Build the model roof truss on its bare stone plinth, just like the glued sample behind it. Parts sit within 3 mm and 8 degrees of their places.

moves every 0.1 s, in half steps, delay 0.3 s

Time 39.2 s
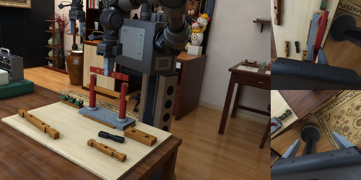C517 R420531585500600499439500580110e434437648 L478559486500600500555500584015e530474456

L502536500
L502548500e483522491
L500548500
L500542500
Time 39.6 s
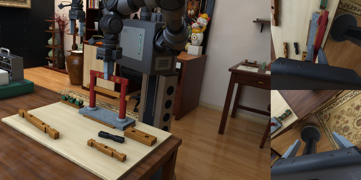C517 R420531585500600499439500580110e434437648 L477564486500600500556500583015e528476455

L500526500
hold
hold
hold
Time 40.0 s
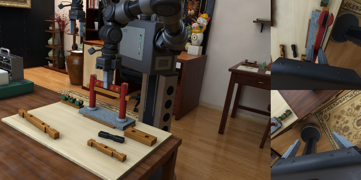C517 R420531585500600499440500580110e434437648 L478574486500600500556500583015e524482453

hold
L500500500500500500515
hold
hold
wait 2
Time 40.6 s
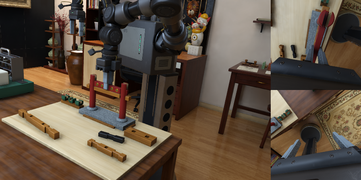C517 R420531585500600499439500580110e434437648 L478574486500600500556500583015e524482453

hold
L500488500
L500466500
L489452494500502502500
L470452487501502504500
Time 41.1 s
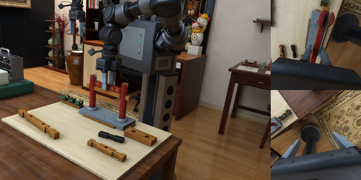C517 R420531585500600499440500580110e434437648 L478573486500600500556500583030e524482453

L444468474503502505512
L419488462505504505500e468502511
L406508455505504505500e454512510
L402518454503504507500
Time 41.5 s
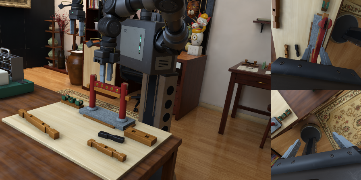C517 R420531585500600499440500580110e434437648 L472564483498600501557501582034e526478455

L406526455503504507500
L406530455503504507500
L408536456503504509500
L410542456503504509500
